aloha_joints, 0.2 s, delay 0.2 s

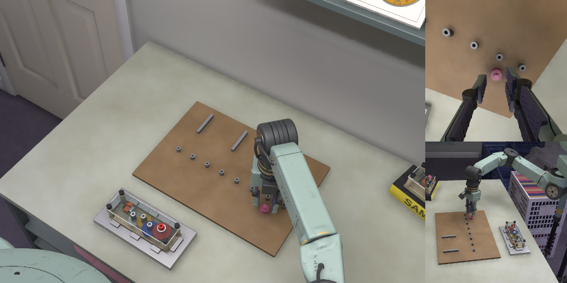R joints 45 105 -87 100 -75 90 22, 727 54 56, -1 0 -100, 55 -84 -1, 30. Torso joints 601. Base. Camera 148 -277 1148, 46 40 -80, 66 -75 1
[0.792, 1.829, -1.522, 1.750, -1.301, 1.575, 0.387, 0.25, 0.601, 0.000, 0.000, 0.000]

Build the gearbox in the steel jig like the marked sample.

[0.794, 1.822, -1.530, 1.762, -1.314, 1.561, 0.397, 0.25, 0.601, 0.000, 0.000, 0.000]
